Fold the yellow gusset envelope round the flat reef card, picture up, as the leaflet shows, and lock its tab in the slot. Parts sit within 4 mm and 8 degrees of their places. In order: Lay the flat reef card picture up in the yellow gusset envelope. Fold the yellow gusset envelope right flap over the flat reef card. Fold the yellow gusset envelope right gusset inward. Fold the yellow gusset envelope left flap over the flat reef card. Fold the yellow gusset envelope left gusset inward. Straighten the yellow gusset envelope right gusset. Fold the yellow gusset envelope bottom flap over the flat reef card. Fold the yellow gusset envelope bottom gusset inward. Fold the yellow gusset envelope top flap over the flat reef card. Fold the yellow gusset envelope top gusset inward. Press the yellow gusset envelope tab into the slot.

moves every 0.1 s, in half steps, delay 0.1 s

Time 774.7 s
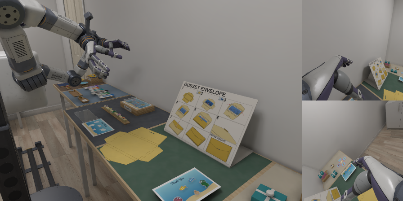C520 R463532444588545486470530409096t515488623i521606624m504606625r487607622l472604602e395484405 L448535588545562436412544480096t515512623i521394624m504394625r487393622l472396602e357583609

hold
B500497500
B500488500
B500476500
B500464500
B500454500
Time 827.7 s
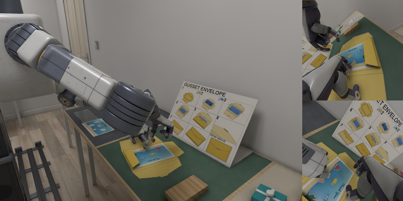C520 R510618447488599491582515556038t515511614i515583614m506544575r491540566l479539560e488543357 L483636464504600497426505567037t515489613i515417614m506456574r490460566l479461560e388585510

R571544550486496520500
R549554542 Li501501503
R523558533
R504552523 Lt499500500
R497542515 Li501500502
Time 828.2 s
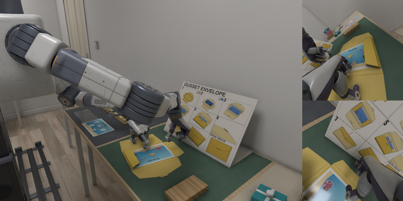C520 R525629459473594480577533555037t515511614i515583614m506544575r491540566l479539560e493550380 L483636464504600497426505567037t515489613i515417614m506456574r490460566l479461560e388585510

R500530506
R501518502 Lt501500500
hold
hold
Li501500502
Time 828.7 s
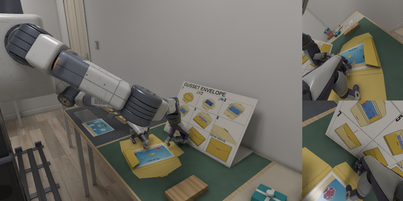C520 R525635461474595481577532555037t515511614i515581613m506544575r491540566l479539560e492553383 L483636464504600497426505567037t515489613i515417614m506456574r490460566l479461560e388585510

Ri499502501
R496506495 Lt501500501
R494504492i499503502
R491504489
R491504489
R494504492
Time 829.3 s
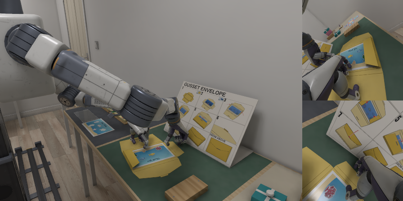C520 R524634461475595481577532555038t515511614i514584614m506544575r491540566l479539560e492553382 L483636464504600497426505567037t515489613i515417614m506456574r490460566l479461560e388585510

R496502495 Li501500501
R496494495i501499500
R496486495
R495480497 Lt501501500
R490480495i501497499
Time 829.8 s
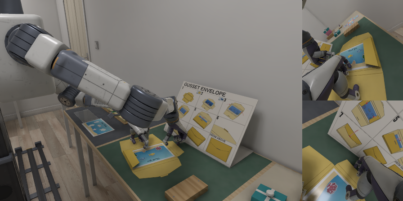C520 R522632460474595481577532555039t515511614i515585615m506544575r491540566l479539560e492552380 L483636464504600497426505567037t515489613i515417614m506456574r490460566l479461560e388585510

R486480493
R484482493i501495499
R479486491i501494500 Lt501501501i501500502
R475494489i501493500
R477500488e500492484
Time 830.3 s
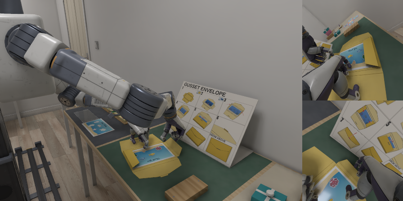C520 R519627458474595481577532555038t515511614i515584614m506544575r491540566l479539560e492550376 L483636464504600497426505567037t515489613i515417614m506456574r490460566l479461560e388585510

R474508488
R477514488
R478518490
R482518491i500501500
R488522495i499501500
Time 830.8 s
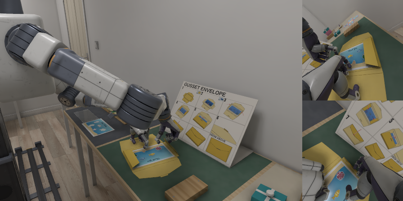C520 R512628455474595481577532555036t515511614i516580614m506544575r491540566l479539560e491549373 L483636464504600497426504567037t515489613i515417614m506456574r490460566l479461560e388585510

R496522498i499502500
R500520500
R508512501i500502501
R515500506i500502501
R521496509 Li501501503
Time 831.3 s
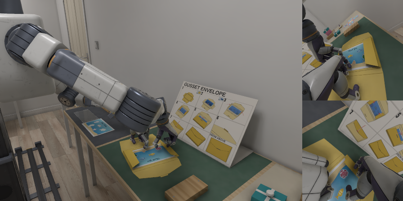C520 R510633454474595481577533555037t515511614i515581614m506544575r491540566l479539560e490551373 L483636464504600497426504567037t515489613i515417614m506456574r490460566l479461560e388585510

R522502510i500502500
R519510507
R514512507
R511514504i500499500 Li501500502
R506512500
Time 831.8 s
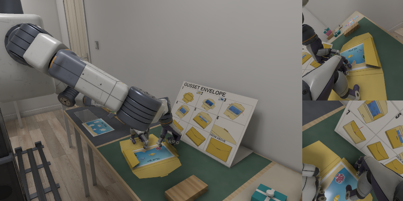C520 R515633456474595481577533555038t515511614i515584614m506544575r491540566l479539560e491552376 L483636464504600497426505567037t515489613i515418615m506456574r490460566l479461560e388585510

R499510498m500500499
R495506497
R493504495 Li500499501
R495500497
R497496497
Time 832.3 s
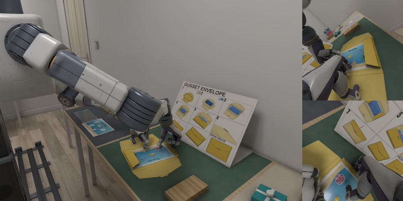C520 R515634456474595481577532555037t515511614i515583614m506544574r491540566l479539560e491552376 L483636464504600497426505567037t515489613i515417615m506456574r490460566l479461560e388585510

R499496498m500500501
R499494498
R497494500
R496494498i501497499
R495496497i501496499
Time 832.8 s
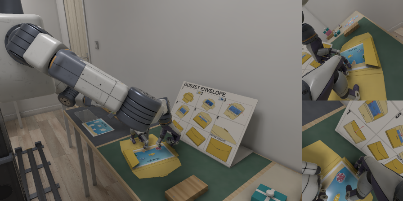C520 R514633456474595481577533555039t515511614i515586615m506544575r491540566l479539560e491552375 L483636464504600497426505568037t515489613i515417614m506456574r490460566l479461560e388585510

R492498496i501495499
R492500496i501495499
R492502496
R492506496i501495500 Li501500501
R495508497 Li501500502
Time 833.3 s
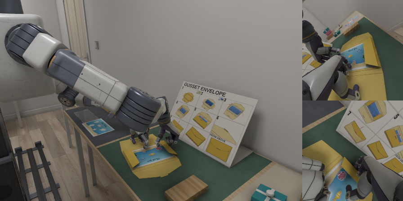C520 R512632455474595481577532555038t515511614i515583613m506544575r491540566l479539560e491551373 L483636464504600497426504568037t515489613i515417614m506456574r490460566l479461560e388585510

R495510497 Lt502502500
R495510497
hold
Ri500499501
Ri500500501
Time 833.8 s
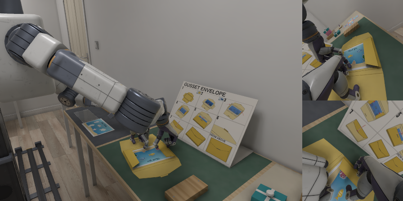C520 R510633455474595481577532555036t515511614i516581614m506544575r491540566l479539560e490552373 L483636464504600497426505567038t515490613i515417614m506456574r490460566l479461560e388585510

Lt501501501
hold
Ri499501500 Lt501500501
R502500499
R500480494i499502500
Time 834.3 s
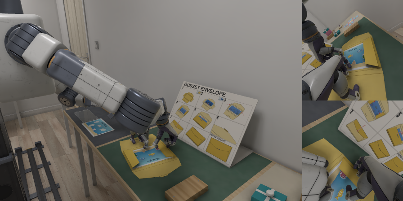C520 R510633454474595481577532555037t515511614i515581614m506544575r491540566l479539560e490552373 L483636464504600497426505567037t515489613i515417614m506456574r490460566l479461560e388585510

R498460486
R484454466500498500500e502466459
R466460448501494502500
R447478437500488503500
R434492435498484501500 Lt500500501
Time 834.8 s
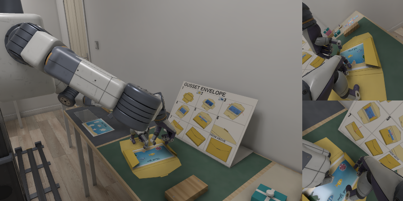C520 R506625448474595480576532557037t515511614i514583614m506544575r491540566l479539560e490546364 L483636464504600497426505567037t516489613i515417614m506456574r490460566l479461560e388584510

R427500436498484501500
R430504442501488502500
R434514453501492502500
R442522463
R455526475498500501500 Lt500501500
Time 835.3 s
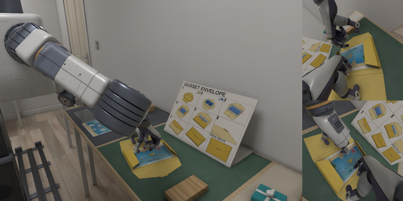C520 R488624432477595478569532565037t515511614i514583614m506544575r491540566l479539560e484540349 L483636464504600497426504567037t515489613i515417614m506456574r490460566l479461560e388584510

R467526483
R481518493
hold
hold
hold
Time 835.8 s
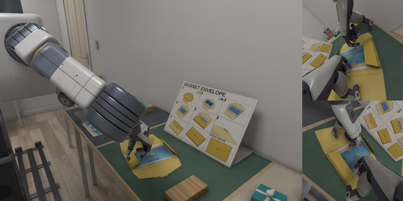C520 R480629428476594477569533565037t515511614i514583614m506544575r491540566l479539560e482542346 L483636464504600497426505567037t515489613i515417614m506456574r490460566l479461560e388584510

R500514497
R496526495e501506504
R493526495 Lt500500501
R495518497
R493512495
R492506496i501500500
